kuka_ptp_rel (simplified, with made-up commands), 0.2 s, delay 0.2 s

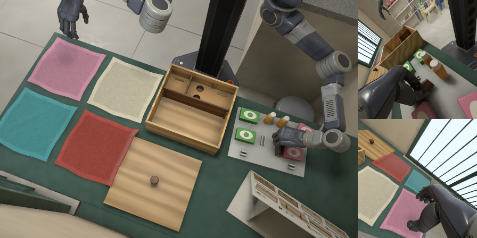R joints -7 105 75 98 -70 -103 -86, 439 -431 243, 0 0 -100, 100 0 0, 62, tips 15 8 125, 21 85 125, 4 86 125, -12 86 122, -28 89 109. L joints 68 77 -78 53 109 -102 -103, 446 440 52, -1 -2 -100, 2 100 -2, 0, tips 17 -38 123, 21 -54 125, 5 -52 124, -12 -49 122, -27 -51 109. Torso joints 507. Base. Camera 949 132 1130, -35 -9 -93, -40 91 7

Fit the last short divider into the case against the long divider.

R: GRIP(62.7)
L: PTP_REL {A1 0.23, A2 1.99, A3 0.29, A4 0.64, A5 1.71, A6 -1.05, A7 1.32}
